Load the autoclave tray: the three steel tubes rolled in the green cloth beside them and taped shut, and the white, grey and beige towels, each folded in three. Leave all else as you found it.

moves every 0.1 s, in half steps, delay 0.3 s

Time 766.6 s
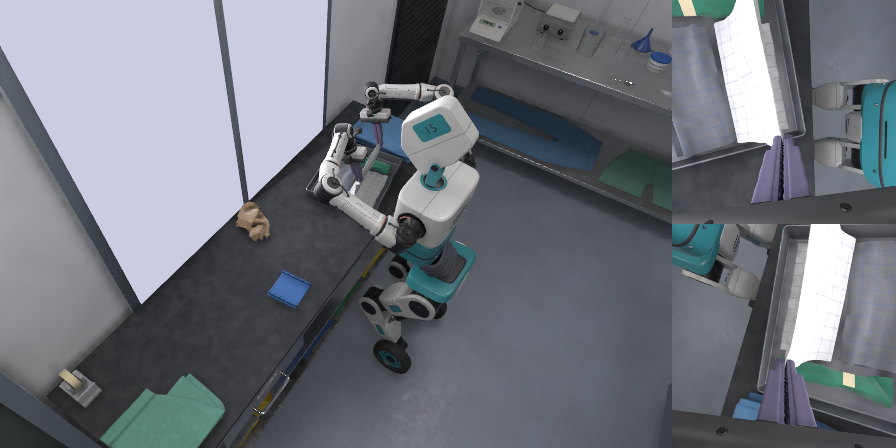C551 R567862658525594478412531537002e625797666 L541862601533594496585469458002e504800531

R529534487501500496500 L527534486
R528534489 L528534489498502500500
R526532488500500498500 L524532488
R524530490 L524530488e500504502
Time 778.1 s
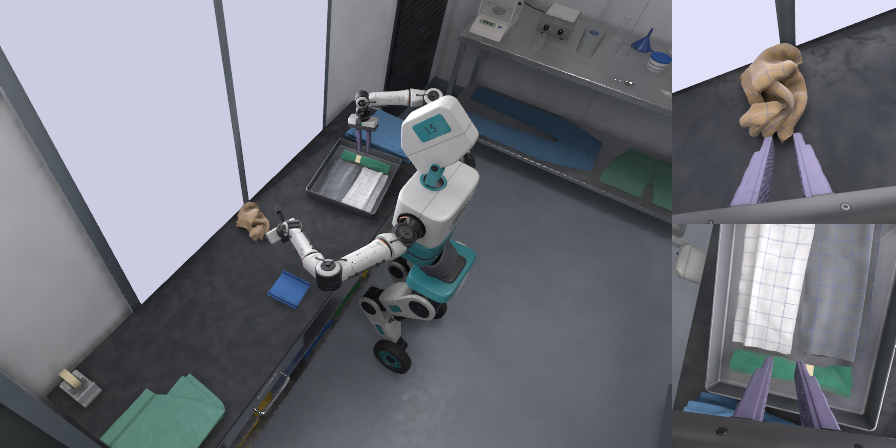C551 R550877666514598488410517540030e615802666 L446898554461579547576500564027e505824458

L493516507
L492516509
L493514507
L495512505
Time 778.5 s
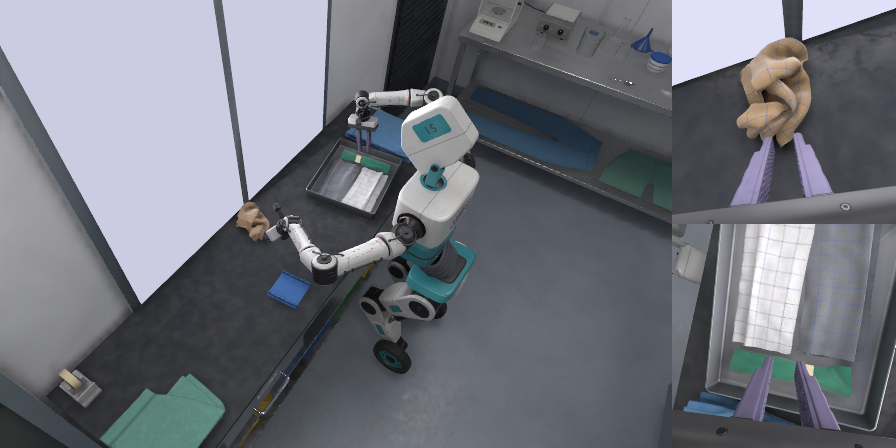C551 R550877666514598488410517540030e615802666 L444901557460581543573500568027e502824463

L495510505
L497508504
L498504502
hold
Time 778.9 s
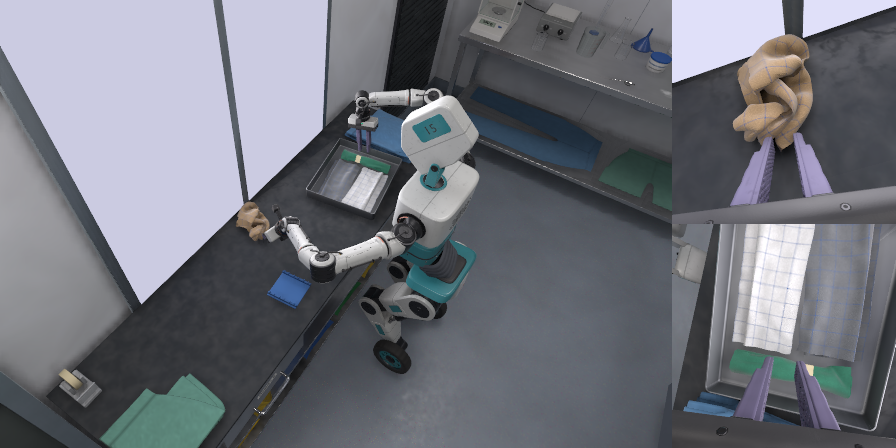C551 R550877666514598488410517540030e615802666 L443905558460581543574500568027e501824465

hold
hold
L500500502
L497500504
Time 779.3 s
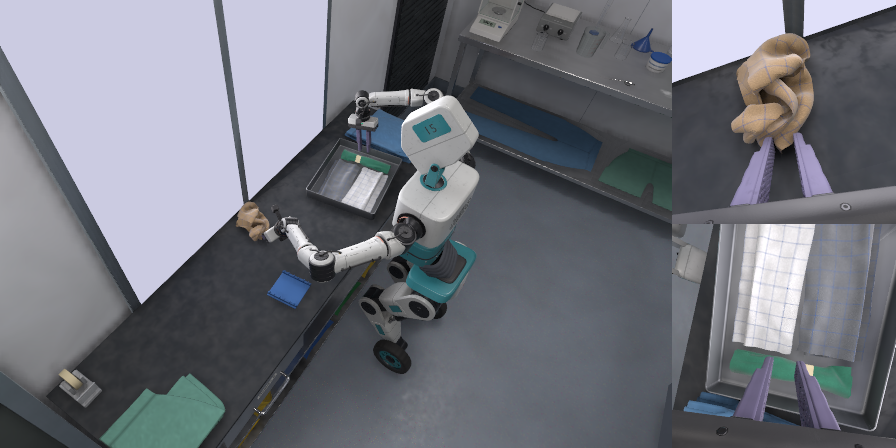C551 R550877666514598488410517540030e615802666 L442906559460581543574500568027e500825466

hold
L498502502
L498502502
L500500502500500498495
hold
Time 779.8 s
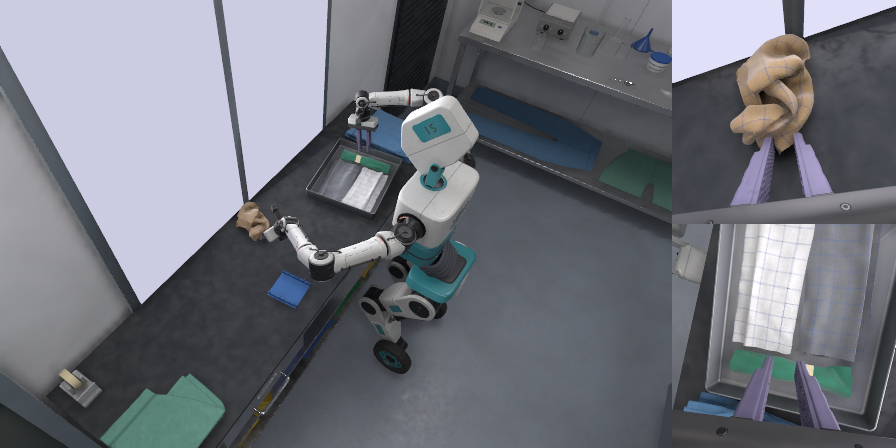C551 R550877666514598488410517540030e615802666 L442906559460581543574500568027e500825467

L500498500500500500500
L500500500
hold
hold
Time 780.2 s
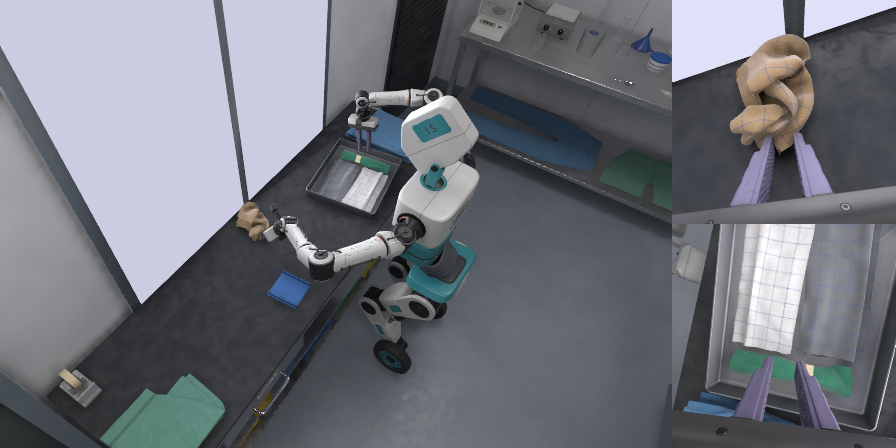C551 R550877666514598488410517540030e615802666 L442906559460581543573499568027e500825467

hold
hold
L500500500500500500494
hold
hold
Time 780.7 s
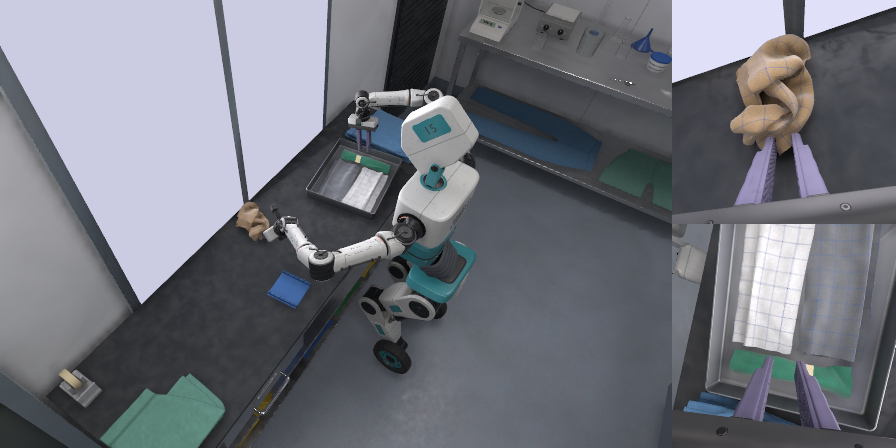C551 R550877666514598488410517540030e615802666 L442906559460581543573500568022e500825467

hold
L500500500500500500495
hold
hold
hold
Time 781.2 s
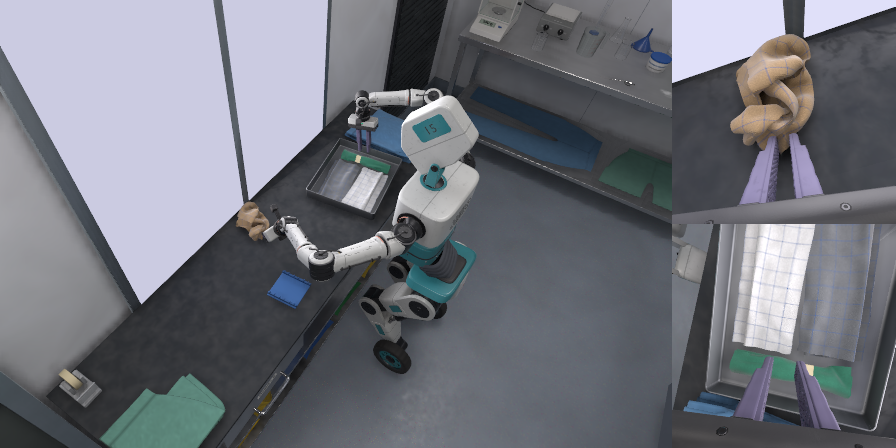C551 R550877666514598488410517540030e615802666 L442906559460581543573500568011e500825467

L500500500500500500497
L500500500500500500497
L500500500500500500497
hold
hold
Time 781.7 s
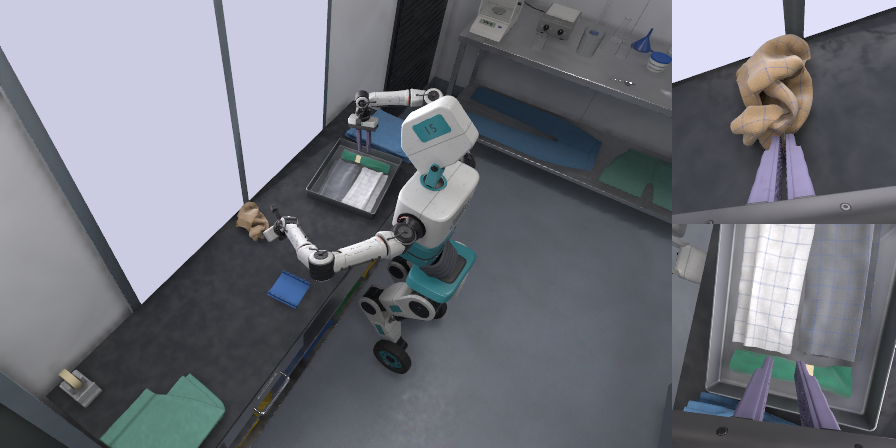C551 R550877666514598488410517540030e615802666 L442906559460581543573500568007e500825467

hold
hold
L500500500500500500490
hold
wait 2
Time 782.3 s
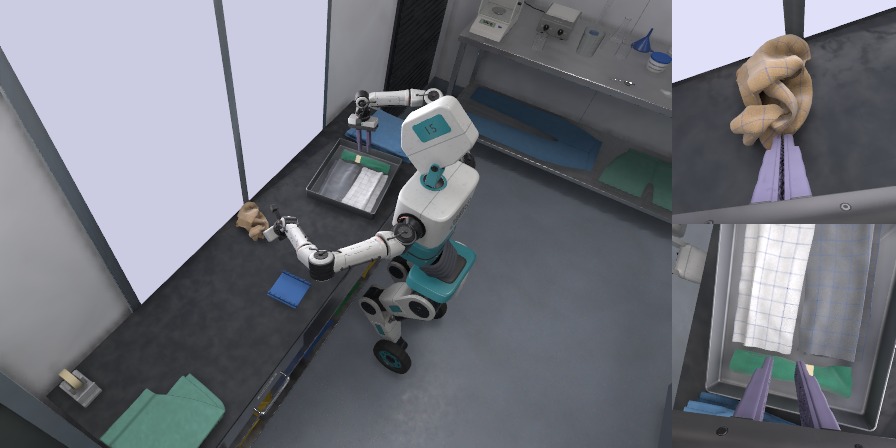C551 R550877666514598488410517540030e615802666 L442906559460581543573500568003e500825467

hold
L500486500
L502470502500502500500
L501456504500504500500
L501450504500504500500
L501446504500504500500e505478495
L501442504500506500500e505478495
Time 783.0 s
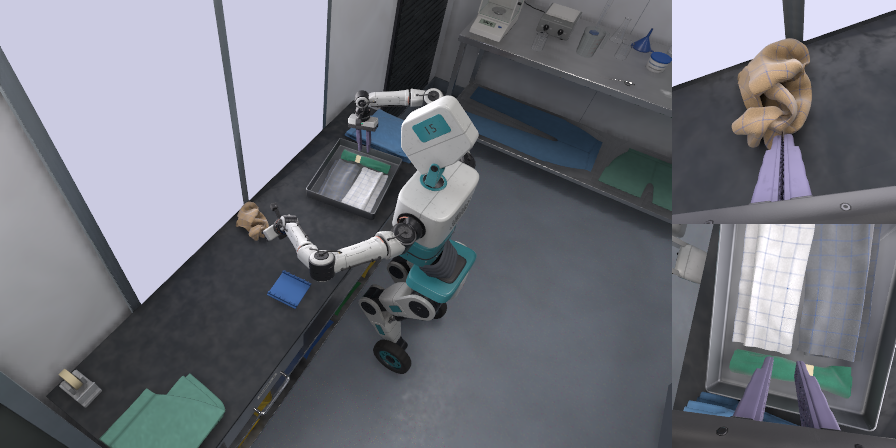C551 R550877666514598488410517540030e615802666 L442903560461581544574500567003e500824466

L503440505498506500500
L503440505500506500500
L505438507500510500500
L507436507500512500500
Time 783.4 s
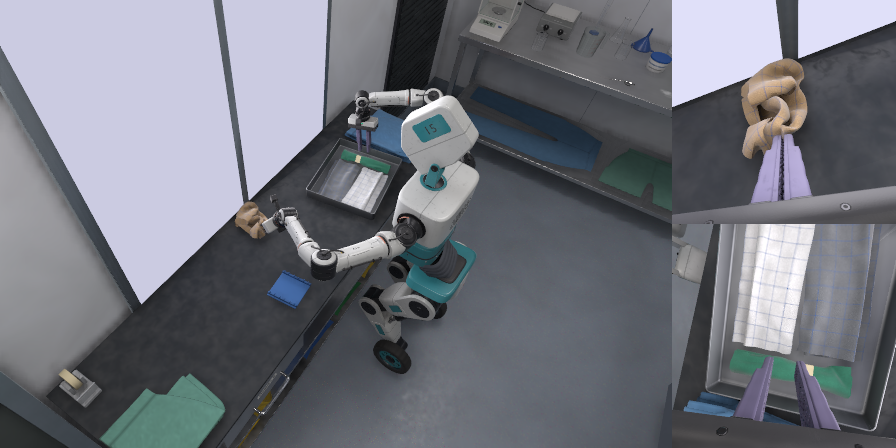C551 R550877666514598488410517540030e615802666 L442891561462581545576500565002e501820465

L509434508502514500500
L509430508504518503500
R498496498498500502500 L511428506504520503500
R499492494497502504500 L515426509506522503500e507484493
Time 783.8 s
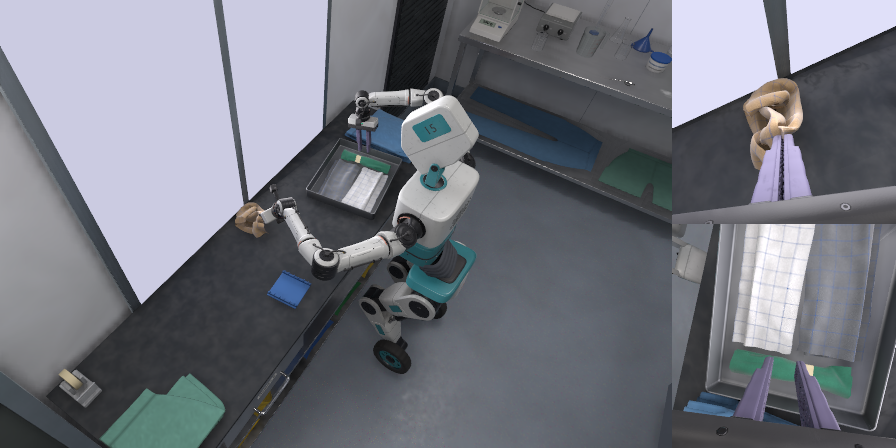C551 R550877666514598488410517540030e615802666 L443879562465581547580500560002e502818464

R500488488495504507500 L517424509506526503500
R499482482492504509500 L519424509506526503500
R498476477490504512500 L519424509506526501500
R495472473489504514497 L519426509506528501500
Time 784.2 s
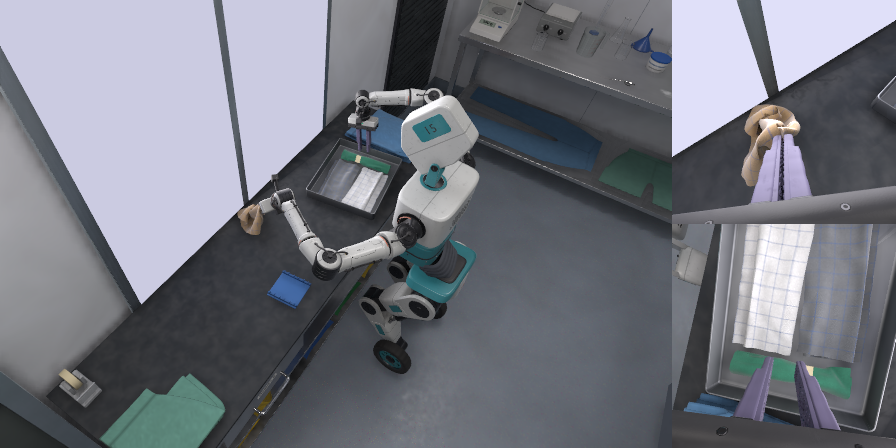C551 R550876666512598487410517540030e616802666 L446861564471579555588500547002e504815462

R495468469487506516500 L521426510506528501500
R496466467485506518500 L523428510504526501500
R496464465482508519500 L525430510504524501500e497476520
R496464463482508519500 L528430513506526501500e499472520
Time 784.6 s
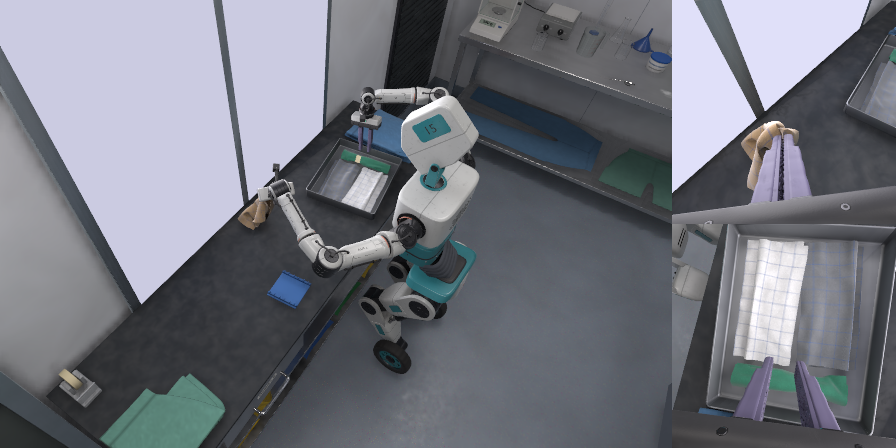C551 R550871661503598480410511542030e622801668 L450845565482576563596500528003e504813463

R494464462483506517500 L533428512506526501500
R492464462483506517500 L536428512504528501500
R492468464483506515500 L540426513504528501500
R494470466482506513500 L544428514506528499500
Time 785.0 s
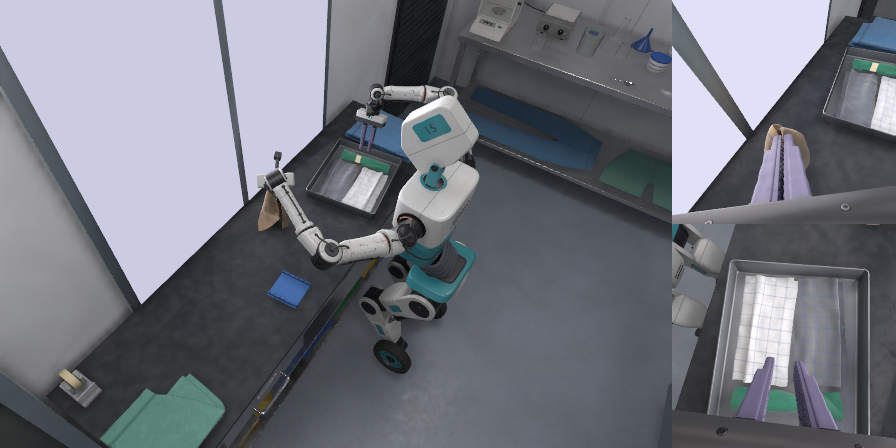C551 R549863653488594469411504546027e632802670 L456829568494573568600500509003e503808467

R492472466482506513500 L546430514506528499500
R490474464482506513500 L546434514504528499500
R487474459481506515500 L546436514504528499500e503468541
R485474457481506515500 L547442512504528499500
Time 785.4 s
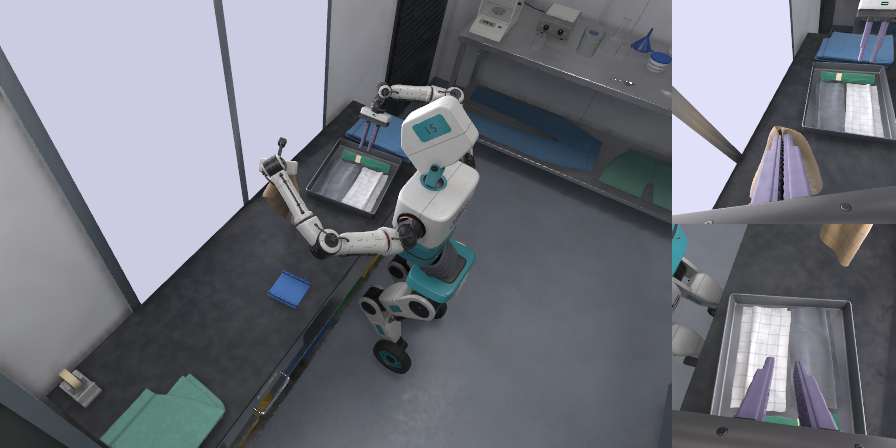C551 R547856645476588458413500550027e638804671 L464813571508571570599500488003e502803474

R485472455479506515500 L547448510504526499500
R483472455479506515500e520508501 L545456510502524498500
R483472455479506515500 L545460510502522498500
R484472453479506515500 L545464510502522498500
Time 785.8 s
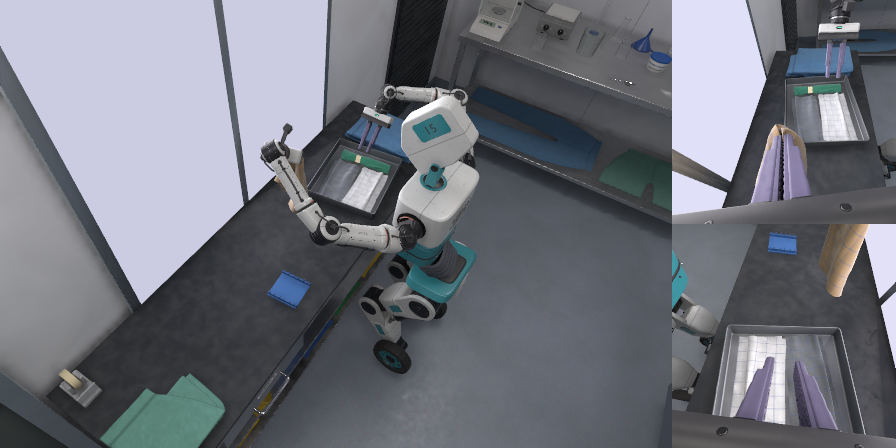C551 R545851636465578448416499554027e643807672 L474799574524568569594500467003e502796483

R481474454479506515500 L549466508502524498500
R483476457479506515500 L551468509502524498500
R485476459481506515500 L549470508502522498500
R486478461482506513500 L548472506502520498500
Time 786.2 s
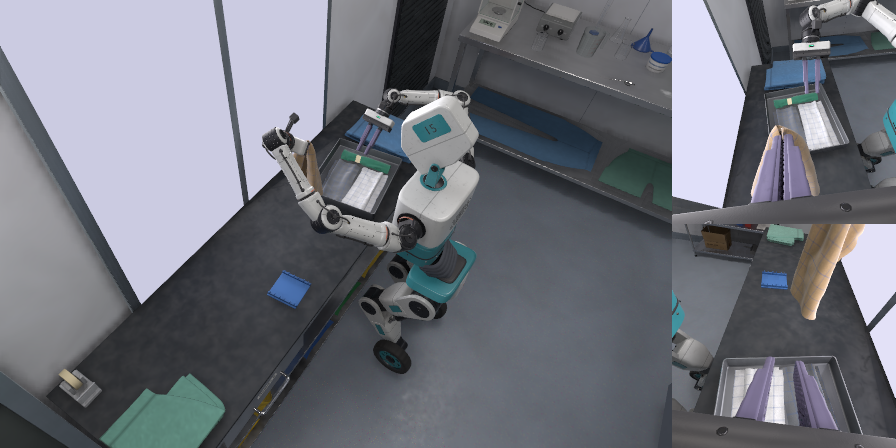C551 R541844626455565439419498558027e647809672 L484790576536566565587500451003e502792491

R485480467484506511500 L546476506502520498500
R489482472486504510500 L540480505500518498500
R492486476490504509500 L532484505500514498500
R493490483493502507500 L524488504500510498500e508488512
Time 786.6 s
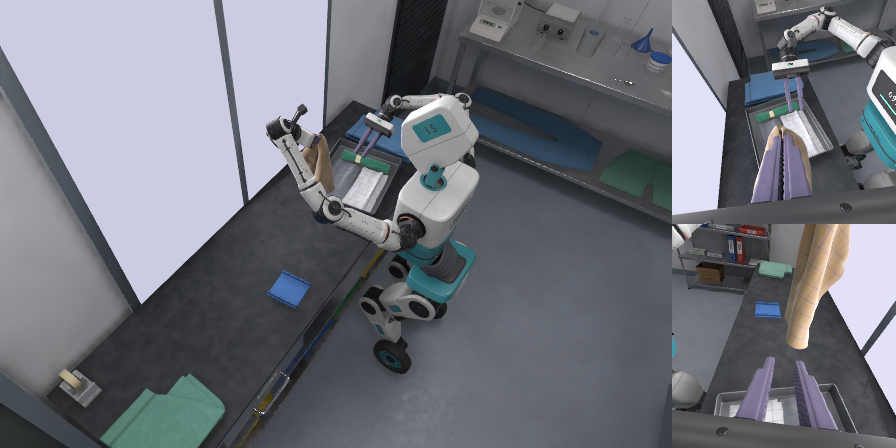C551 R538839617446550433422499562027e649812673 L495783578547565559578500437003e504789498

R495494491495502503500
L502498500
L500500500502500500500
hold
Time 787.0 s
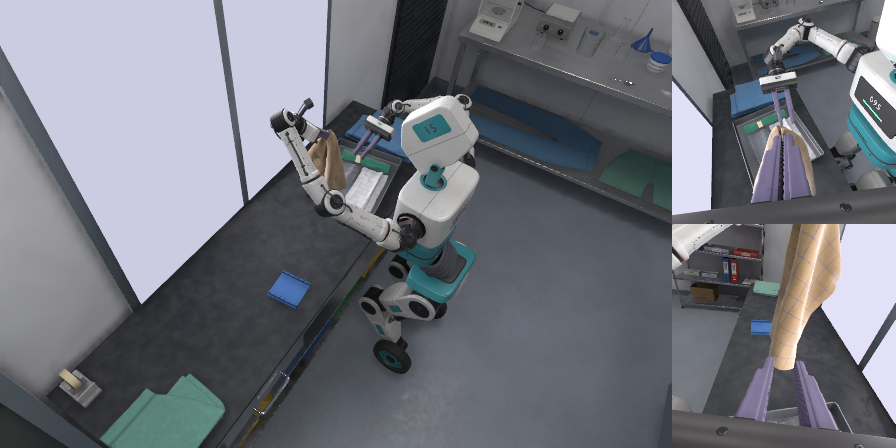C551 R536836612441542431424500565027e649814673 L502780579554564554571500429003e505786503

hold
hold
hold
hold
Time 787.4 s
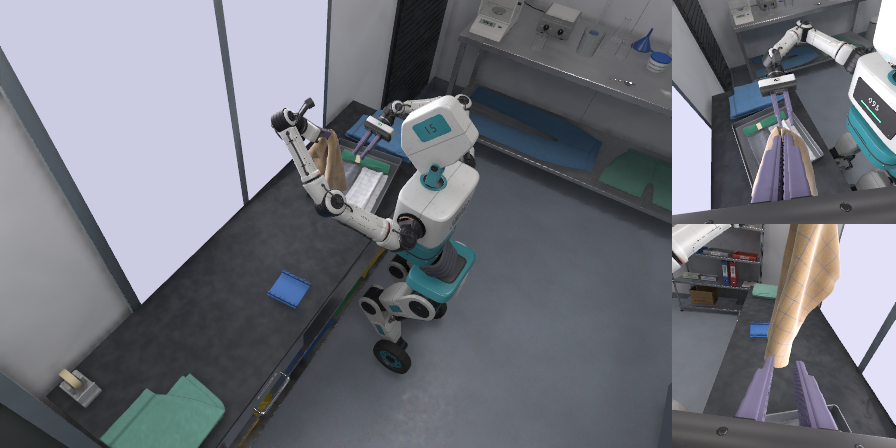C551 R536836611441541431424500565027e649814673 L503779579555564554570500429003e505786502

hold
hold
hold
hold
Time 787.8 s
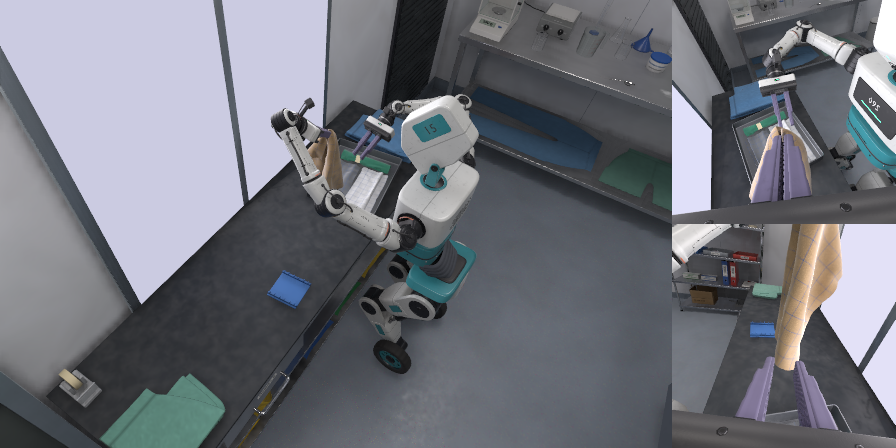C551 R536836611441541431424500565027e649814673 L503779579555564554570500429003e505786502

hold
hold
hold
hold
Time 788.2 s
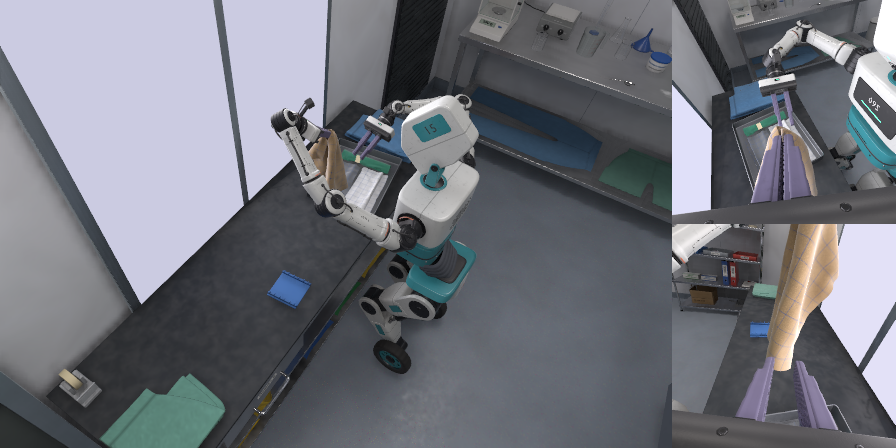C551 R536836611441541431424500565027e649814673 L503779579555564554570500429003e505786502

hold
hold
hold
hold
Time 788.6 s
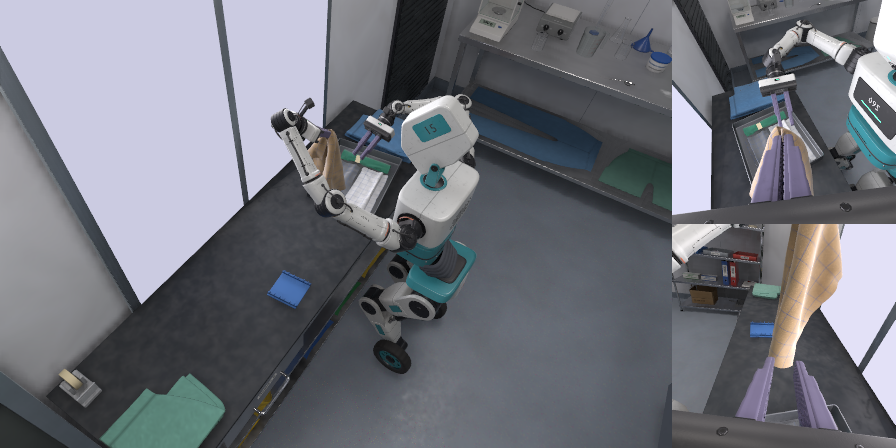C551 R536836611441541431424500565027e649814673 L503779579555564554570500429003e505786502

hold
hold
hold
hold
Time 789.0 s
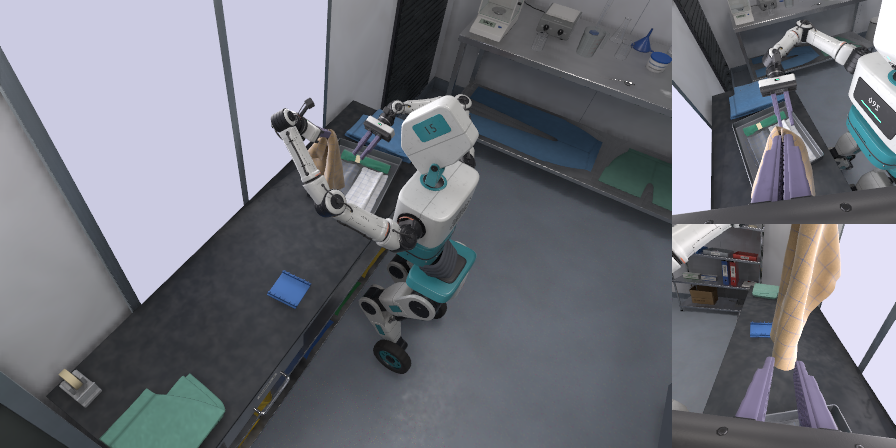C551 R536836611441541431424500565027e649814673 L503779579555564554570500429003e505786502

hold
hold
hold
hold
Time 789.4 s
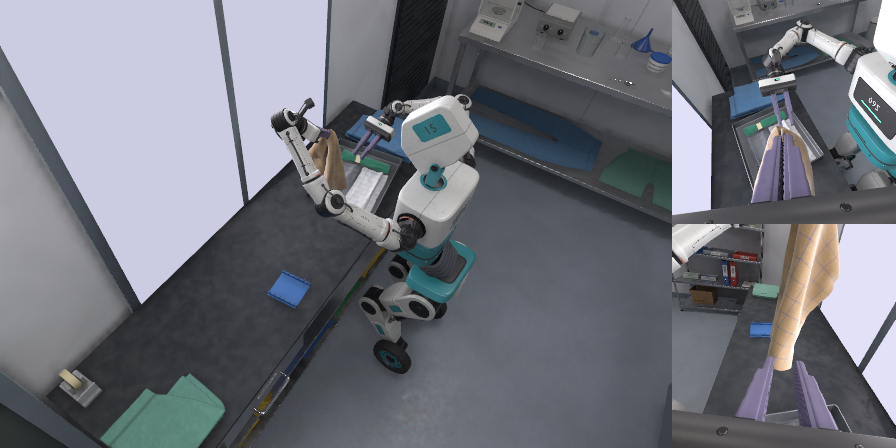C551 R536836611441541431424500565027e649814673 L503779579555564554570500429003e505786502

hold
hold
hold
hold
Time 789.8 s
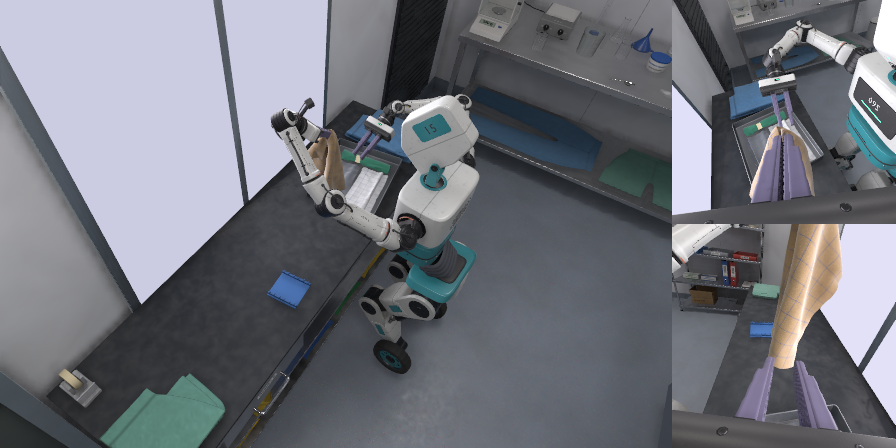C551 R536836611441541431424500565027e649814673 L503779579555564554570500429003e505786502

hold
hold
hold
hold
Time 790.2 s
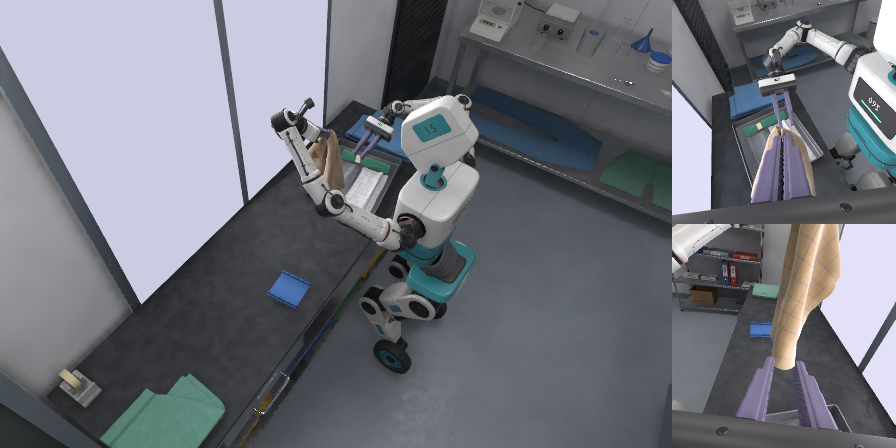C551 R536836611441541431424500565027e649814673 L503779579555564554570500429003e505786502

hold
hold
hold
hold
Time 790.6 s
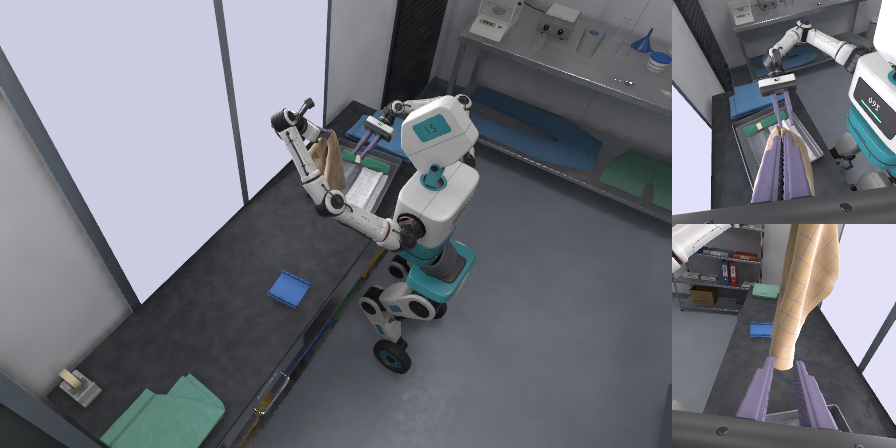C551 R536836611441541431424500565027e649814673 L503779579555564554570500429003e505786502

hold
hold
hold
hold
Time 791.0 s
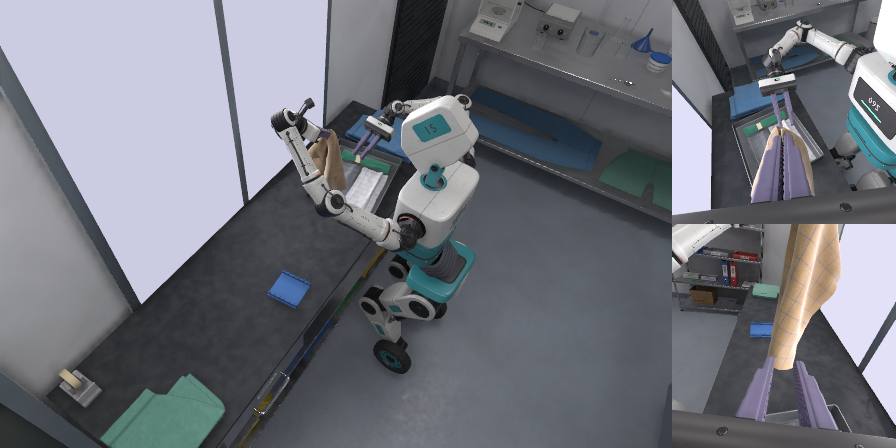C551 R536836611441541431424500565027e649814673 L503779579555564554570500429003e505786502

hold
hold
hold
hold
